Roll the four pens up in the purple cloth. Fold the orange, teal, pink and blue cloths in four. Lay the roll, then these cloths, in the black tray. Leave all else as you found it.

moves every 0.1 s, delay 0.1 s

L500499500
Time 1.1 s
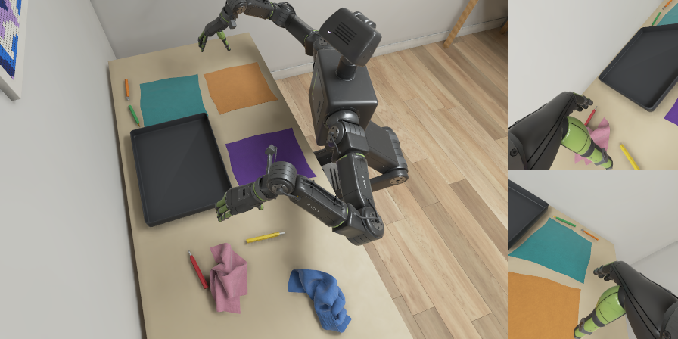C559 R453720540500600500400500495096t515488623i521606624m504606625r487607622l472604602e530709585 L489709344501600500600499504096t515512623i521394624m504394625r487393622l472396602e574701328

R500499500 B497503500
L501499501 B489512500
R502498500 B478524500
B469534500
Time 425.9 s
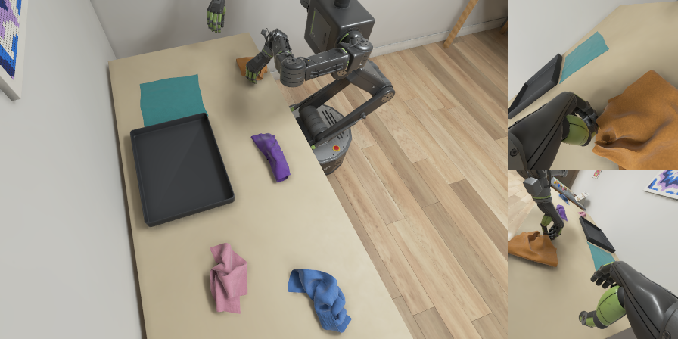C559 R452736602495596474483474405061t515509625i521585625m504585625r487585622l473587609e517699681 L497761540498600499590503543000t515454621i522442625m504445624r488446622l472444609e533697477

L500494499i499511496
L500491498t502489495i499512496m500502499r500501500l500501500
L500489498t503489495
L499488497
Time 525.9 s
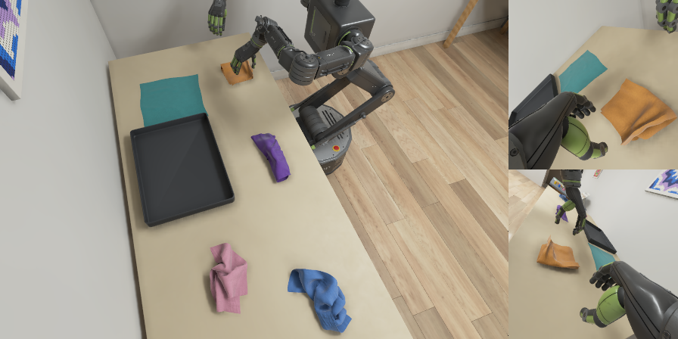C559 R454737598496596474483474405049t515515625i521579626m504579625r487579622l472581609e516700681 L486740532504600501598496520063t515492624i521414626m504414625r488413622l472411609e542686467

L490493483i500499500m500499500r500499500
L493496487
L497498493500500501500
hold
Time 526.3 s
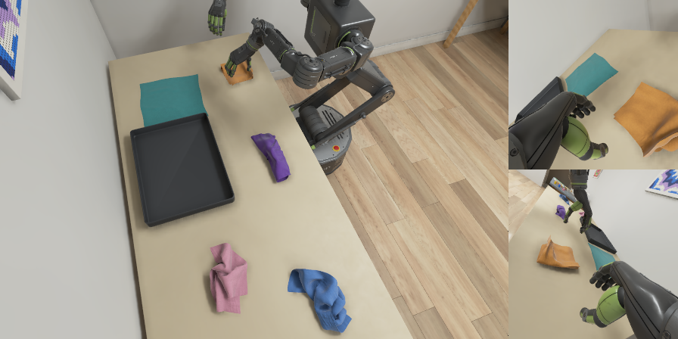C559 R454737598496596474483474405049t515515625i521579626m504579625r487579622l472581609e516700681 L480737525501600500598499520065t515493624i521413626m504413625r488412622l473412610e545686463

hold
B501500500
L501499499 B508499500
B521497500
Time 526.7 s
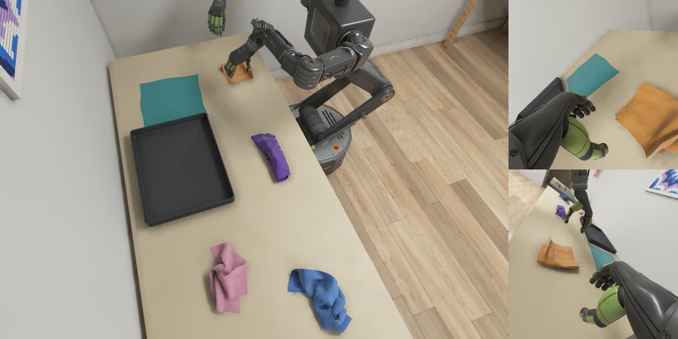C559 R454737598496596474483474405049t515515625i521579626m504579625r487579622l472581609e516700681 L480737525500600500598500520065t515493624i521413626m504413625r488412622l473412610e545686463

B535494500
B545492501
B548492501
B544493500
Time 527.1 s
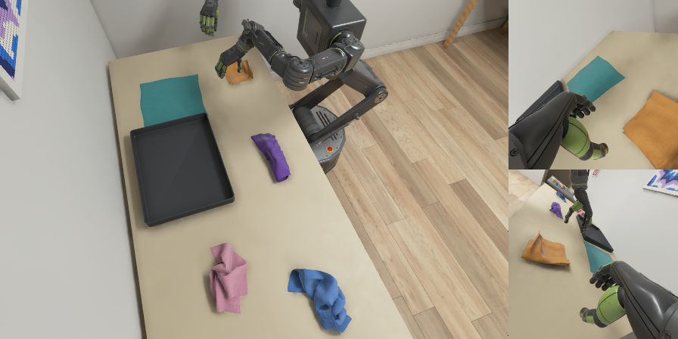C559 R438737595496596474483474405049t515515625i521579626m504579625r487579622l472581609e497700677 L464737521500600500598500520065t515493624i521413626m504413625r488412622l473412610e526686459

B534495500
B521497500
hold
hold
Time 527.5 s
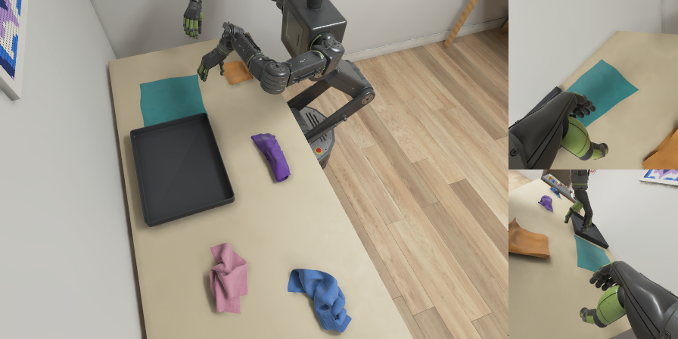C559 R424737592496597474483474405049t515515625i521579626m504579625r487579622l472581609e488700675 L451738519500600500598500520066t515493624i521413626m504413625r488412622l473412610e517686457

hold
hold
hold
hold
